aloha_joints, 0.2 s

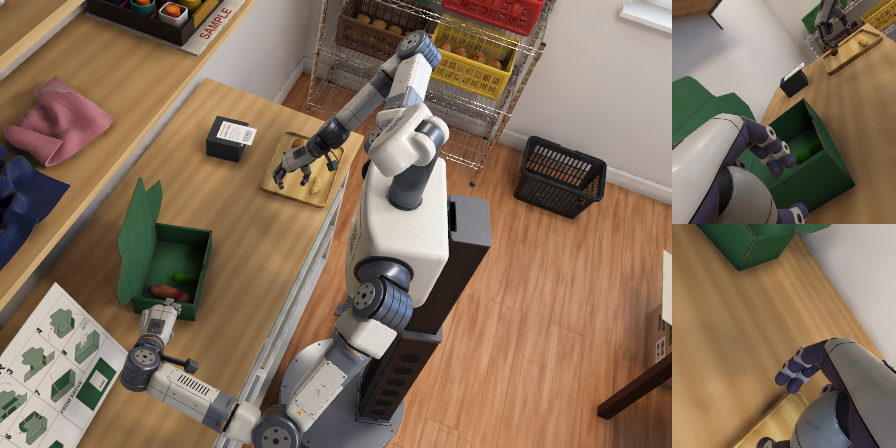R joints 48 107 -95 139 18 -24 60, 299 -361 949, 0 -1 -100, 96 28 0, 51, tips 15 14 124, 23 80 125, 6 80 125, -10 40 66, -22 39 59. L joints 35 41 -32 82 110 -77 -76, 530 175 980, 1 -44 -90, -1 90 -44, 34, tips 15 -22 124, 23 -71 125, 6 -72 126, -10 -40 66, -21 -39 59. Torso joints 796. Base. Camera 275 860 2366, -7 -61 -79, -98 -9 15
[0.604, 0.707, -0.555, 1.431, 1.912, -1.338, -1.323, 0.36, 0.015, -0.022, 0.124, 0.023, -0.071, 0.125, 0.006, -0.072, 0.126, -0.010, -0.040, 0.066, -0.021, -0.039, 0.059, 0.836, 1.869, -1.665, 2.426, 0.313, -0.416, 1.045, 0.53, 0.015, 0.014, 0.124, 0.023, 0.080, 0.125, 0.006, 0.080, 0.125, -0.010, 0.040, 0.066, -0.022, 0.039, 0.059, 0.796, 0.000, 0.000, 0.000]

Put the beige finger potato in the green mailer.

[0.604, 0.708, -0.556, 1.432, 1.911, -1.339, -1.321, 0.36, 0.015, -0.022, 0.124, 0.023, -0.071, 0.125, 0.006, -0.071, 0.125, -0.010, -0.040, 0.067, -0.021, -0.039, 0.060, 1.015, 2.062, -1.976, 2.424, 0.036, -0.388, 1.325, 0.53, 0.015, 0.013, 0.124, 0.023, 0.080, 0.125, 0.007, 0.080, 0.125, -0.010, 0.040, 0.066, -0.021, 0.039, 0.058, 0.796, 0.000, 0.000, 0.000]
